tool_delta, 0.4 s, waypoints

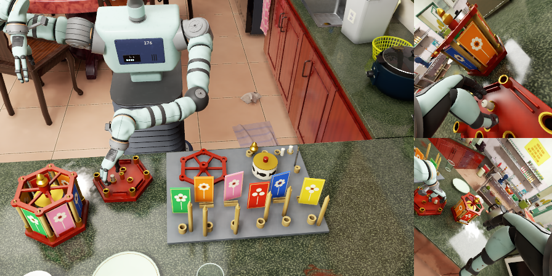R -582 682 1056, 0 100 0, 8 0 -100, 81, tips 13 -10 103, 18 89 104, 3 90 105. L -327 986 870, -1 100 5, 45 -4 89, 43, tips 13 -11 104, 18 -67 105, 4 -67 105. Base. Camera 1036, 0 68 73, 100 0 0

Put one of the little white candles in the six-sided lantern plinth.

R500500500500500500500 L498513458502499500499t500500500i499499500m500500500 B500500500
